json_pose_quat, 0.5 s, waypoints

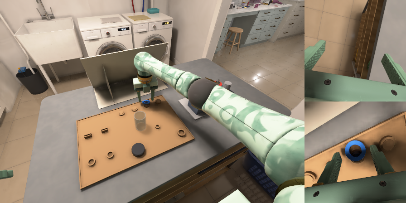R 648 -226 42, -1 0 -100, -25 -97 0, 56. L 476 363 80, 42 0 -91, 0 -100 0, 110. Base. Head -25 44. Camera 161 -35 527, 65 -30 -70, -42 -91 0
{"right": {"position": [0.648, -0.226, 0.042], "rotation": [0.001, -0.992, 0.125, 0.003], "gripper": 0.056}, "left": {"position": [0.476, 0.363, 0.080], "rotation": [0.000, -0.976, 0.000, -0.217], "gripper": 0.110}, "base": [0.000, 0.000, 0.000], "head": [-0.437, 0.769]}

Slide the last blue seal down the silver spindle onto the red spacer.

{"right": {"position": [0.649, -0.228, 0.027], "rotation": [0.000, -0.992, 0.126, -0.001], "gripper": 0.033}}
